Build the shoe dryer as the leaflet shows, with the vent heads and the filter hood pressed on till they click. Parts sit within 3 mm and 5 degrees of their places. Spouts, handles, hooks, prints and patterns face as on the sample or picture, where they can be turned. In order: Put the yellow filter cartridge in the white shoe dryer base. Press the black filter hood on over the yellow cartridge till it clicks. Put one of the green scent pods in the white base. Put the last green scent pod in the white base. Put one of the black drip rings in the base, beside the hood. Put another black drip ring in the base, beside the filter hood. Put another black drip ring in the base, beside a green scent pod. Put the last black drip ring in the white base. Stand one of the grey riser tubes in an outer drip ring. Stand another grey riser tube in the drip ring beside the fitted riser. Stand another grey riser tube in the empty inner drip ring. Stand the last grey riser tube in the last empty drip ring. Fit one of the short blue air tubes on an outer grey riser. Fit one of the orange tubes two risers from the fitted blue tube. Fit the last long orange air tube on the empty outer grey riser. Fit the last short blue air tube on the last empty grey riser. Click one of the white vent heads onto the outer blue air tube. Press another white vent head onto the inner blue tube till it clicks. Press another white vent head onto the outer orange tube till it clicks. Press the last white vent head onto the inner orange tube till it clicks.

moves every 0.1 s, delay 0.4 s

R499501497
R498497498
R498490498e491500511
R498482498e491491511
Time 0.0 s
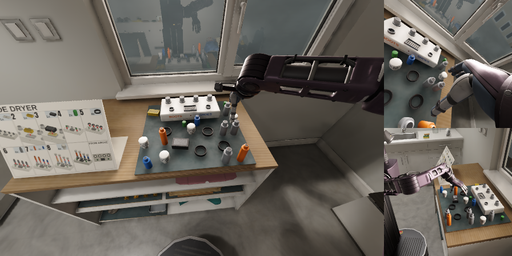C546 R535575352500600501517499599081t513490603i518589604m503590605r489590602l476588586e583522279 E510545

R497477497e491486511
R497479497e491488511
R498485497e492491512
hold
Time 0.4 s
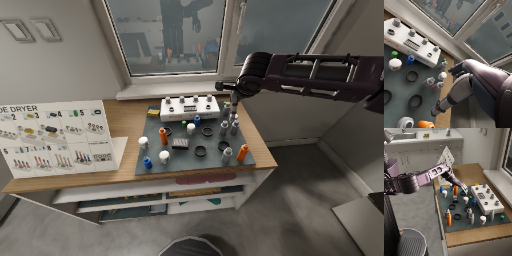C546 R535574352500600501517499599081t513490603i518589604m503590605r489590602l476588586e583522278 E510545

hold
R498501498
hold
hold
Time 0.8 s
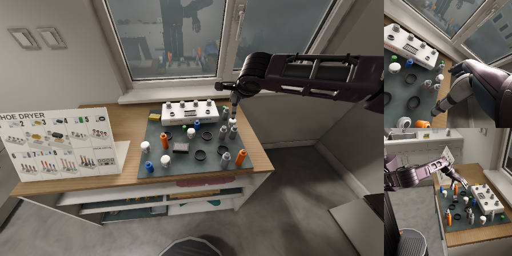C546 R535575352500600501517499599081t513490603i518589604m503590605r489590602l476588586e583522279 E510545

hold
B502500505
B507501516
B513502530
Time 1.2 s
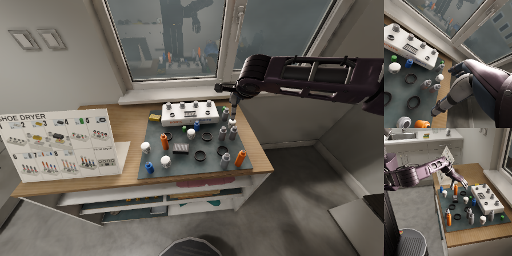C546 R535575352500600501517499599081t513490603i518589604m503590605r489590602l476588586e583522279 E510545

B520503543
B525504555
B528505564
B530506569
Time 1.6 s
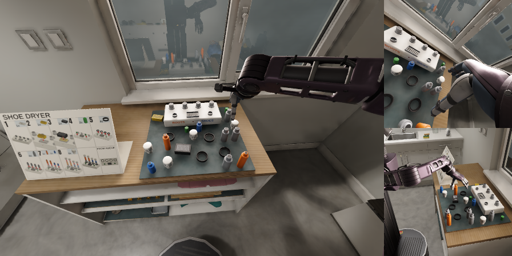C546 R535575352500600501517499599081t513490603i518589604m503590605r489590602l476588586e583523280 E510545

B532506572
B533506573
B531506571
B529506565
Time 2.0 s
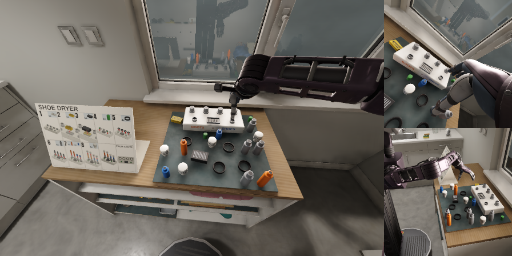C546 R535575352500600501517499599081t513490603i518589604m503590605r489590602l476588586e583522279 E510545

B525505557
B520503547
B514502534
B508501519
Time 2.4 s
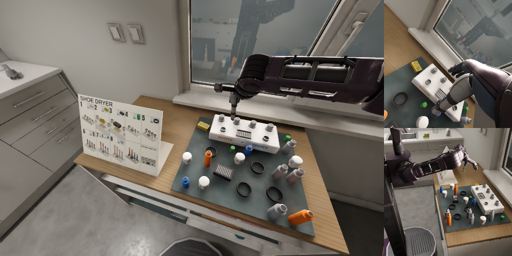C546 R535575352500600501517499599081t513490603i518589604m503590605r489590602l476588586e583522278 E510545

hold
hold
hold
hold
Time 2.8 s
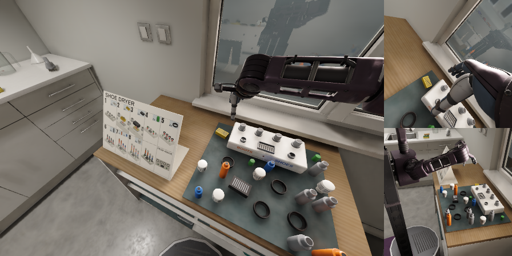C546 R535575353500600502517498599081t513490603i518589604m503590605r489590602l476588586e581522281 E510545

hold
R500500497
hold
hold
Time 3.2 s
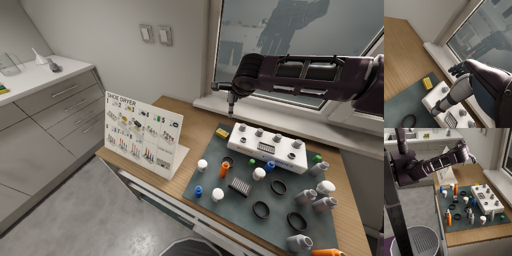C546 R533575355500600501517499599081t513490603i518589604m503590605r489590602l476588586e579523283 E510545

hold
R499500498 E495501
E475503
E444508
R498501498 E410512
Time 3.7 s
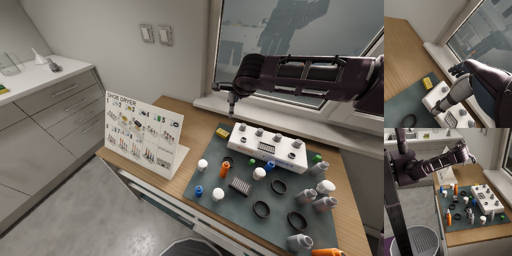C546 R534575354500600501517499599081t513490603i518589604m503590605r489590602l476588586e579523283 E510545

E384516
E374517
E379517
E402514
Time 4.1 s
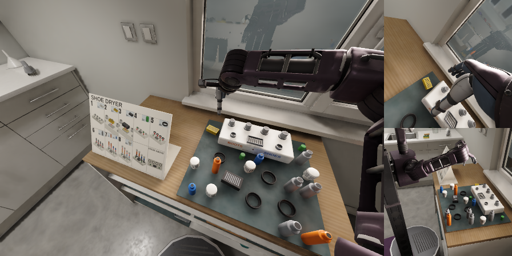C547 R510575359500600501498499600081t513490603i518589604m503590605r489590602l476588586e568522298 E499546

E436509
hold
hold
hold
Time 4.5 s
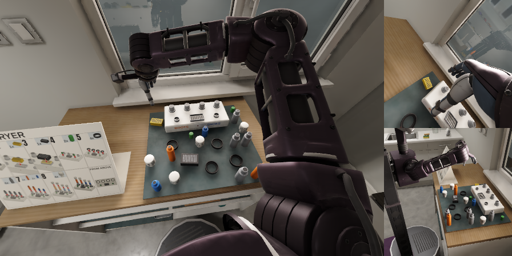C552 R446574349499600501449499586081t513490603i518589604m503590605r489590602l476588586e527521324 E470550

hold
hold
hold
R495503503500501500500t500503501i500497501m500496500r500497500l500498501
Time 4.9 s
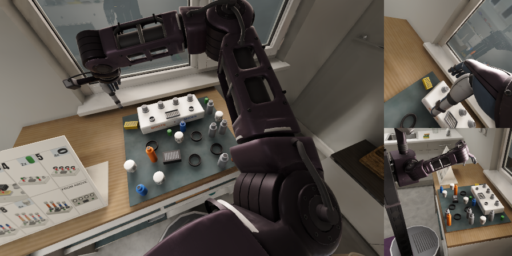C552 R433573343499600501440499580081t513490603i518589604m503590605r489590602l476588586e516521327 E463551

R490508510501503500500t500512501i500488501m500488500r500488500l500491504
R483521518501506500500m500488500r500488500
R479533524501509500500t500506501i500495501m500501500r500495500l500496502
R478542525501513500500t500516500i500494500m500497500r500496500l500496502
R480546524502516501500t500503500i500497500m500496500
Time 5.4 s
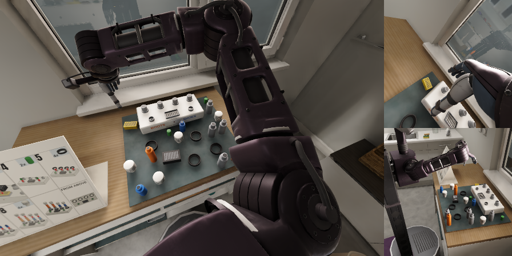C552 R430575346499600501442499581072t513497605i518581606m503582605r490582602l476582588e514522327 E463551

R483548520503519501500t501518499i500492500m500493500e459538492
R485550517503520501500t500495499i500501499m500497500e457539487
R487551513503519501500
R490553510502517501500
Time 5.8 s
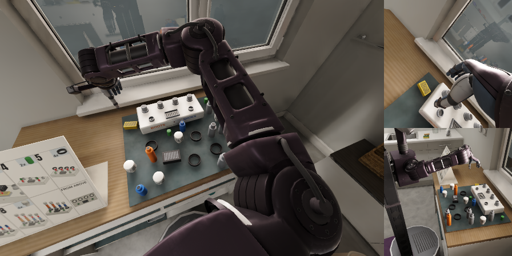C552 R423589355500600502454498589055t513508605i518574606m503578605r490577602l476578591e503532326 E463551

R493554507502514501500
R496552504502511501500
R499542500502508501500
R502530498501505500500
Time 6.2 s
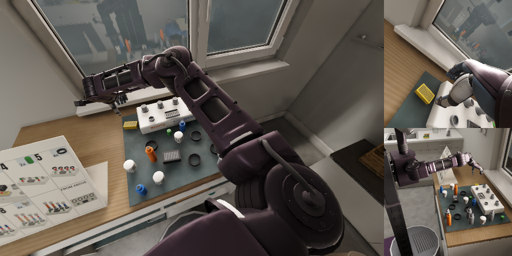C552 R417608362500600505478495597058t513505604i518575605m503575605r490576602l476577591e489544322 E463551

R503516496
hold
hold
hold
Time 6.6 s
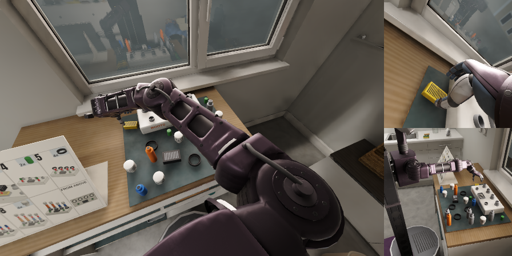C552 R416625365500600507490493599059t512504604i518575605m503575605r490576602l476577591e481558316 E463551

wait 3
R504499494
hold
R504499494
hold
hold
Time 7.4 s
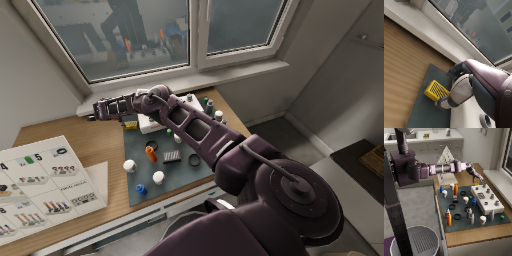C552 R415627365500600507490493599059t512504604i518575605m503575605r490576602l476577591e481560315 E463551

R503508496t500506500i500494500m500495500r500495500l501495501
R503517497l501493501
R504520496i500494500m500495500r500495500
R505516495500501500500t500505500i500494500m500495500r500495500l500496500
R506509494t500505500i500495500m500495500r500495500l500497500
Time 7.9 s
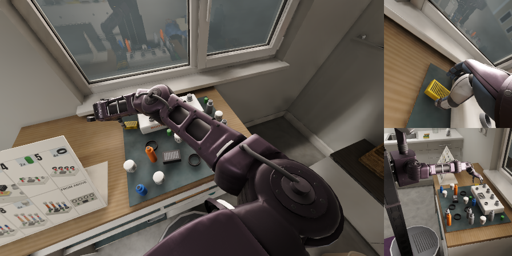C552 R415627365500600507490493599059t512504604i518575605m503575605r490576602l476577591e480560315 E463551

Ri500495500m500495500r500495500l500497500
Rt500504500i500495500m500495500r500495500l500497500
Rt500504500i500496500m500495500r500495500l500497500
Rt500504500i500496500m500495500r500495500l500497500e497512492
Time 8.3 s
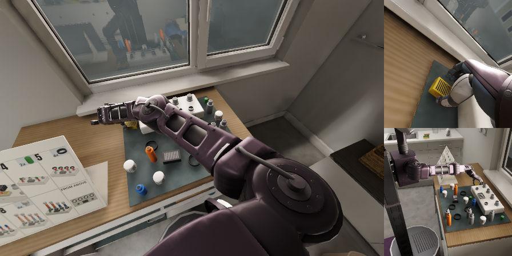C552 R415635365500600506491494599044t513511604i518567605m503568605r490569602l477569592e477567310 E463551

Rt500499500i500501500m500495500r500495500l500497500
Rt501500500i500501500m500499500r500494500l500496500
Rt500507499i500497500m500499499l500494500
Rt500513498i500494499m500498499r500498499
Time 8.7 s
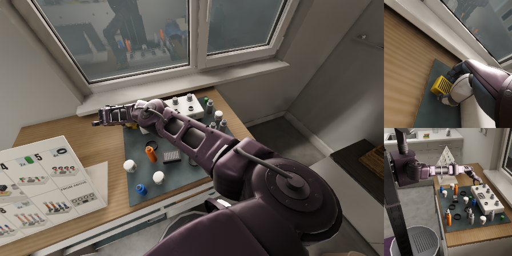C552 R415636366500600506491494599035t513515604i518562605m503562606r490563602l477565592e477568310 E463551

Rt500517497i500492499m500496499r500497499
R506496493t500515497m500496499
R506487493t500516497i500492499m500495499l500498500
R506475494500499500500t500515497i500492498
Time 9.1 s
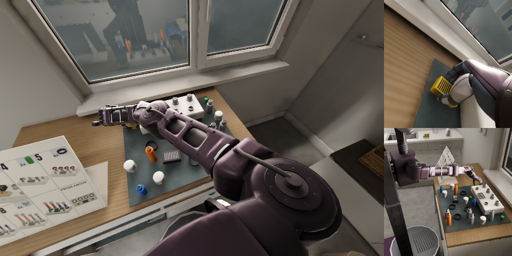C552 R415636366500600506491494599033t513515604i518561605m503560605r489559603l477559592e478569310 E463551

R508461495500498501500e513485516
R512453497500497501500
R523453500500496500500
R536460502500495500500e538475527
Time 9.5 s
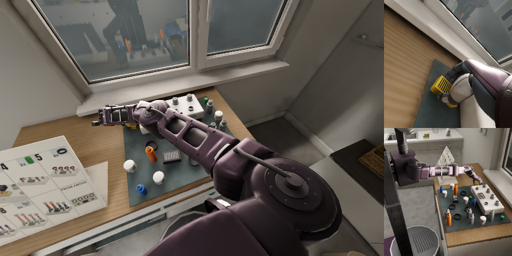C552 R415634365500600507491494599032t514516604i518560606m503560605r489559602l477557592e480566313 E463551

R547471504500493500500e550477526
R553481505500492500500
R555489505499491499500
R557496505499490499500
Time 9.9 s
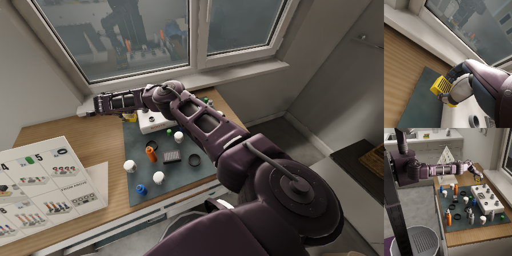C552 R421617366499600507486493599031t514516605i518560605m503559605r489559602l477556592e494555324 E463551

R557501506499491499500
R557505506500492499500
R554509505500494499500
R549512504500496500500
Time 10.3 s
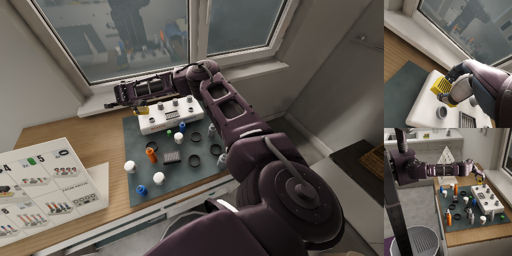C552 R441611369498600507476493597031t514516605i518560605m503559605r489559602l477556592e518550333 E463551

R535515503500497500500
R521517501
R509512499499499499500
hold
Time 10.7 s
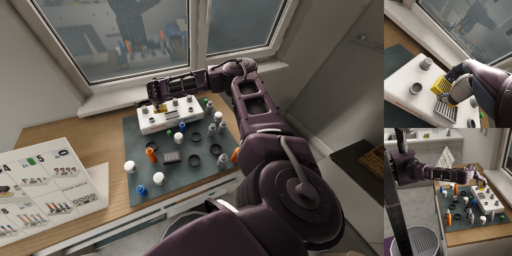C552 R462613373497600507466492594031t514516605i518560605m503559605r489559602l477556592e540551333 E463551

hold
hold
R500501497499499500500
R499501497498497500500
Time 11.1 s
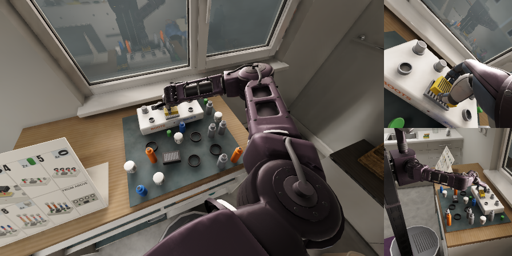C552 R470618374497600506464493593031t514516605i518560605m503559605r489559602l477556592e544553332 E463551

R499502497497496500500
R499501496496496500500
R500502496496496500500
R500502497497497500500
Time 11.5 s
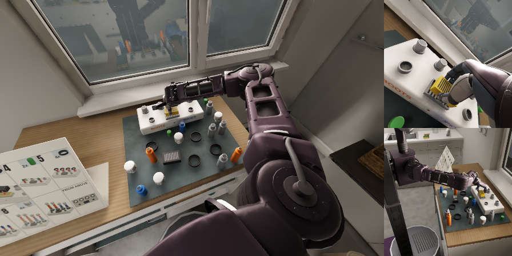C552 R470618374497600504461495592031t514516605i518560605m503559605r489559602l477556592e545553332 E463551

R500503497498498500500
R500503496t499516497
R500503496
R500503497
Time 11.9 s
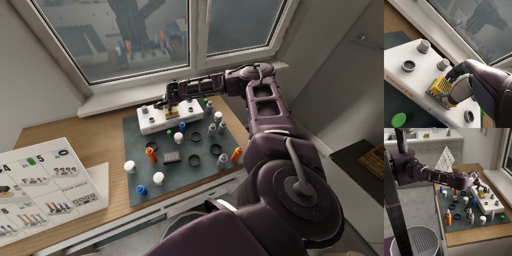C552 R469619374497600500458498591031t514516605i518560605m503559605r489559602l477556592e545553332 E463551

R501503499
R502502500
R502502499503500499500
R500503496505500498500
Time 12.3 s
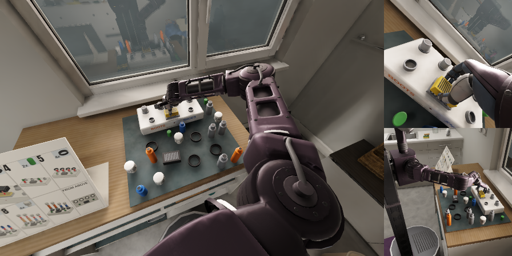C552 R469620373496600499457499590031t513516605i518560605m503559605r489559602l477556592e545553332 E463551

R499505495506500498500
R499506495505500498500
R500507495
R500507495502500499500
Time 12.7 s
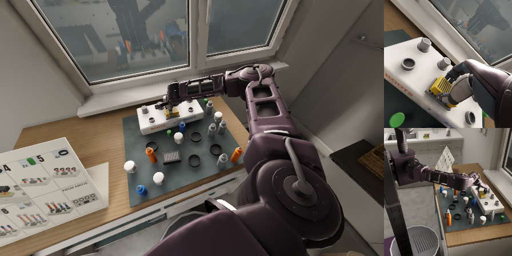C552 R470621374497600503457497590031t513516605i518560605m503559605r489558602l477556592e545554332 E463551

R500505496
hold
hold
Rt499508498i500496499m500498499r500499500
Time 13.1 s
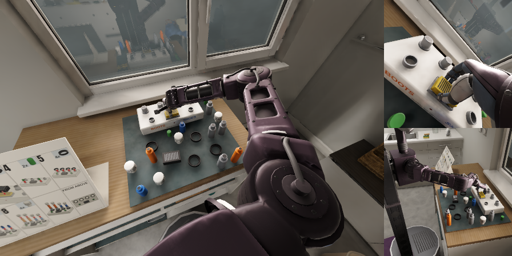C552 R469623373499600508457493590031t513516605i518560605m503559605r489558602l477556592e544556332 E463551

R500500497t501500500i500499500m500499500r500499500
R500499497t500498500i500502500m500502500r500502500l500502500
R500496496t500496500i500504500m500504500r500504500l500505500
R501489494t499491500i500511500m500512500r500514500l500515500
R502482488499501500500t499482500i500520500m500521500r500521500l500522498
